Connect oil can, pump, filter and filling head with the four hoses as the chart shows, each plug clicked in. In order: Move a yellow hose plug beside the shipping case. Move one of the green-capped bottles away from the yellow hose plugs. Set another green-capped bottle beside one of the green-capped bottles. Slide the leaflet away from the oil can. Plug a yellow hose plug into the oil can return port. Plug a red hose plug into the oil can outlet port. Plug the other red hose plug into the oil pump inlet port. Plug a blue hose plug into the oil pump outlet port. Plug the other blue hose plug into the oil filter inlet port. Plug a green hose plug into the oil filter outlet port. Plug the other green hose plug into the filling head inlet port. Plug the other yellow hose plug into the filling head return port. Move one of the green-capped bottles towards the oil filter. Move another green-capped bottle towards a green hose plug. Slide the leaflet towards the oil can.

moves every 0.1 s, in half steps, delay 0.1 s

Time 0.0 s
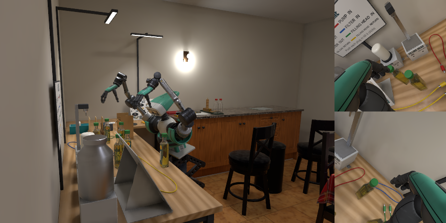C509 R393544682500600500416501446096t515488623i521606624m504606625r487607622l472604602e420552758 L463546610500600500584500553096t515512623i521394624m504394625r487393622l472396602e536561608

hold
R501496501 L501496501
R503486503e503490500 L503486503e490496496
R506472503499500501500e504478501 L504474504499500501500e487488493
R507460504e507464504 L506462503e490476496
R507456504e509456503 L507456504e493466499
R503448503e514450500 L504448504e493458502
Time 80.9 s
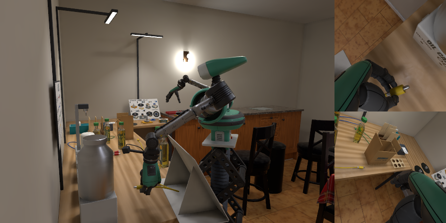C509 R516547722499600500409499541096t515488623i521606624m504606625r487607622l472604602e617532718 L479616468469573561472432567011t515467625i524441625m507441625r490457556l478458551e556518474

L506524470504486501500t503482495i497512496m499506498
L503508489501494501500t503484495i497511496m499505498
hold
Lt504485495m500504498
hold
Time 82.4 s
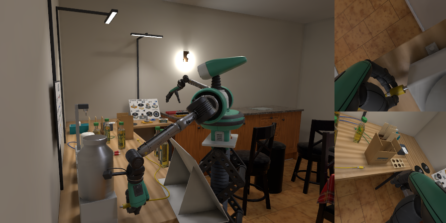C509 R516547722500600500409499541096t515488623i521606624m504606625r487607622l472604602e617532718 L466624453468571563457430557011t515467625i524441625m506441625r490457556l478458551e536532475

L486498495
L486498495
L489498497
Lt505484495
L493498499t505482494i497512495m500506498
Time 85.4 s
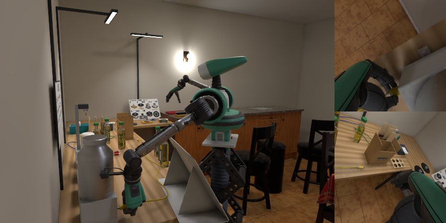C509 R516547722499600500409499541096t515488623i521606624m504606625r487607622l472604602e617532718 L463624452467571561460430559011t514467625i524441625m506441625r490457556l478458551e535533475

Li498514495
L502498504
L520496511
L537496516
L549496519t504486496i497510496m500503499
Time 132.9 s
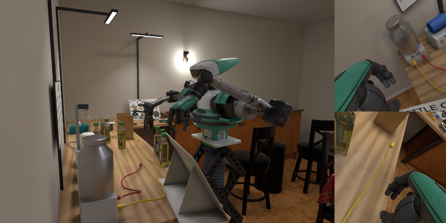C509 R463601646509598482475520595031t515524624i524570625m506570625r490540566l478539560e508536702 L523548456500600500586500551032t515477624i524430625m506430625r490460566l478460560e622534472

B507531581
B507532582
B506532580
B506529575
B505527569
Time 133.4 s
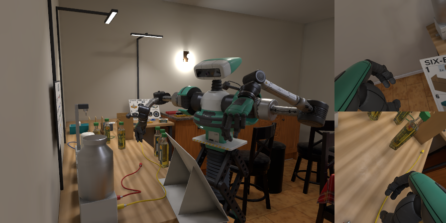C509 R459600593514598486448519583031t515524624i524570625m506570625r490540566l478539560e486536665 L573549431500600500567500574032t515477624i524430625m506430625r490460566l478460560e659534475

B505523560
B504519549
B504514536
B502509523
hold
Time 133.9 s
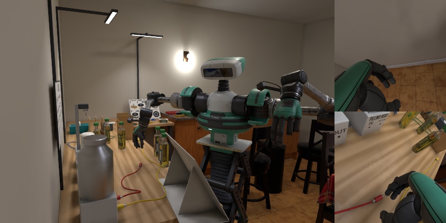C509 R462600570516598488437519575031t515524624i524570625m506570625r490540566l478539560e478536641 L598549424500600500556500583032t515477624i524430625m506430625r490460566l478460560e679534481

hold
hold
hold
hold
hold
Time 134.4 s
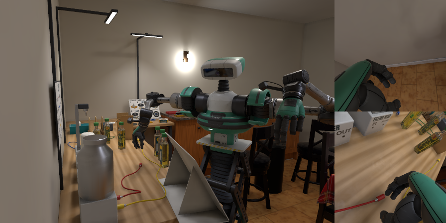C509 R462601570516598488437520575031t515524624i524570625m506570625r490540566l478539560e478536641 L597548425500600500556500583032t515477624i524430625m506430625r490460566l478460560e680534481

hold
hold
R500502503500502500500
R499512507500516503500
R497524511502530504500
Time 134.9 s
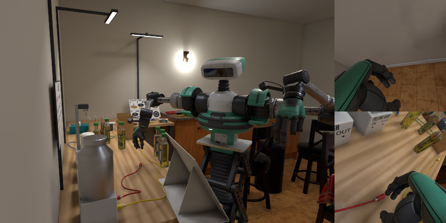C509 R462601571515598487440519578031t515524624i524570625m506570625r490540566l478539560e478536641 L597548425500600500556500583032t515477624i524430625m506430625r490460566l478460560e679534481

R498532514500538506500
R499532516500538506500
R499528516503538506500
R498526514503540506500
R499524513503540506500
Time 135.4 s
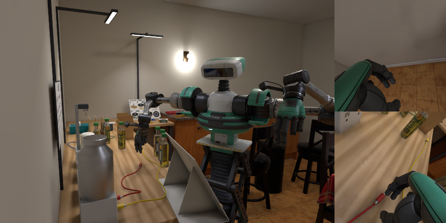C509 R461609574505599485469516594031t515524624i524570625m506570625r490540566l478539560e477537638 L597548425500600500556500583032t515477624i524430625m506430625r490460566l478460560e679534481

R500522511502540504500
R500520511503538503500
R499520510504538504500
R499518510504538504500
R500516508503540503500
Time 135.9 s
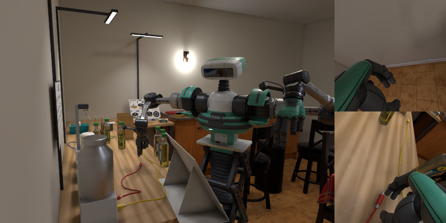C509 R461615577497599488502512599031t515524624i524570625m506570625r490540566l478539560e475538635 L597548425500600500556500583032t515477624i524430625m506430625r490460566l478460560e679534481

R499514507504540501500
R499514507504540501500
R499514507504538501500
R502512507504538501500
R500510506504538501500
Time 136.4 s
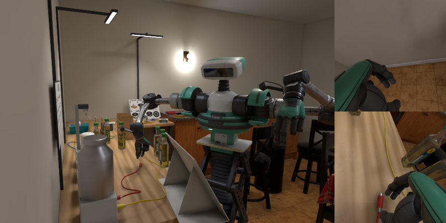C509 R460618579492599493535509593031t515524624i524570625m506570625r490540566l478539560e474539633 L597548425500600500556500583032t515477624i524430625m506430625r490460566l478460560e679534481

R500510506504540501500
R500510506506540500500
R500508506504538498500
R499506504504538498500
R499506504504540498500
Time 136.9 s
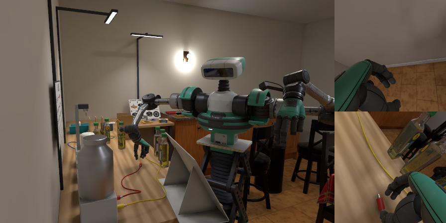C509 R460621581491600501565505576031t515524624i524570625m506570625r490540566l478539560e473539631 L597548425500600500556500583032t515477624i524430625m506430625r490460566l478460560e679534481

R499508504504540498500
R499506504504538498500
R502506504503538497500
R500504503503538497500
R499504504503540497500
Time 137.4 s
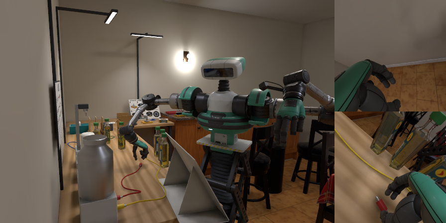C509 R460622582494600507587502549031t515524624i524570625m506570625r490540566l478539560e473540631 L597548425500600500556500583032t515477624i524430625m506430625r490460566l478460560e679534481

R499504504504540496500
R499504504503540494500
R499504504501538496500
R497504503501538496500
R499504504501536496500
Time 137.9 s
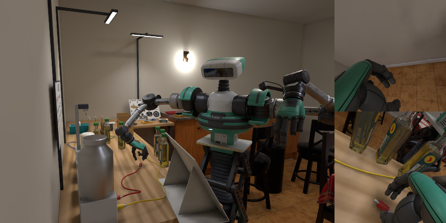C509 R460624583501599511598497517031t515524624i524570625m506570625r490540566l478539560e474540633 L597548425500600500556500583032t515477624i524430625m506430625r490460566l478460560e679534481

R497502503500524497500
hold
hold
hold
R507510490494508500500
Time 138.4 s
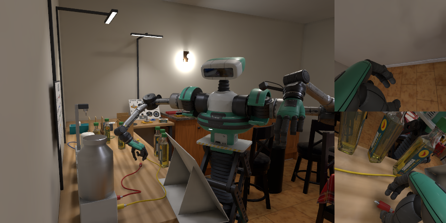C509 R460624583504599510600495506031t515524624i524570625m506570625r490540566l478539560e474539634 L597548425500600500556500583032t515477624i524430625m506430625r490460566l478460560e679534481

R512522481492516500500
R512530481493514499500
R507530490496508499500
R503528497
R500526500
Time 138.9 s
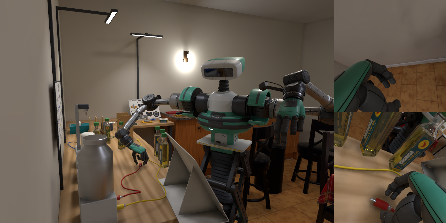C509 R462631580505600505600495498031t515524624i524570625m506570625r490540566l478539560e473541633 L597548425500600500556500583032t515477624i524430625m506430625r490460566l478460560e679534481

R500522500499500501500
R500516500
hold
R501510501
Rt499499500
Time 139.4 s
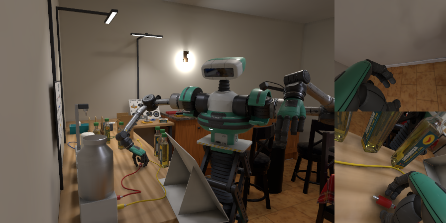C509 R462633579504600505600496497031t516524624i524570625m506570625r490540566l478539560e473541632 L598548425500600500556500583032t515477624i524430625m506430625r490460566l478460560e679534481

hold
Rt498500500
R501506501
R501500501t498500501
R501498501t499503501i500495500m500495500
Rt500504500
R500500500t500506500m500495500
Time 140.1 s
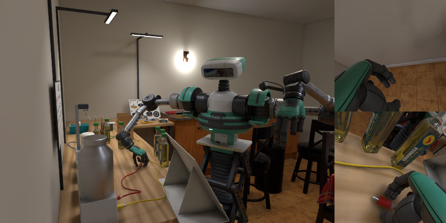C509 R462633580504600505600496498029t515524625i524568625m506568625r490540566l478539560e473541632 L597548425500600500556500583032t515477624i524430625m506430625r490460566l478460560e679534481

Rt500507500i500495500m500495500
Rt500505500i500495500m500495500
Rt500505500i500495500m500495500
Rt500506500i500495500m500495500
Rt500501500i500495500m500495500
